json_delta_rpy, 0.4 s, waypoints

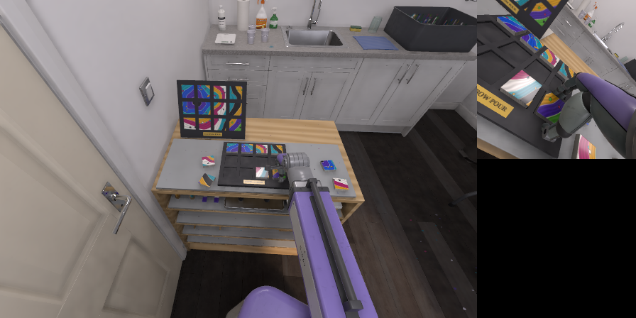R 580 284 42, 0 0 -100, 92 40 0, 64, tips 15 7 122, 24 86 123, 6 86 123, -8 30 72, -18 31 63. Base. Camera 25 206 751, 58 29 -76, 45 -90 0

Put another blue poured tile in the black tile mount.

{"arm": {"position": {"x": 0.0, "y": 0.0, "z": 20.0}, "rotation": {"roll": 0.1, "pitch": -0.2, "yaw": -0.6}, "grip": 0.68, "thumb": {"thumb_x": -0.4, "thumb_y": 0.9, "thumb_z": 0.0}, "index": {"index_x": 0.0, "index_y": 0.1, "index_z": 0.0}, "middle": {"middle_x": -0.1, "middle_y": 0.1, "middle_z": 0.0}, "ring": {"ring_x": 0.1, "ring_y": 1.3, "ring_z": 5.9}, "little": {"little_x": 0.3, "little_y": 1.6, "little_z": 7.8}}, "base": {"forward": 0.1, "left": 0.0, "turn_left": 0.0}}
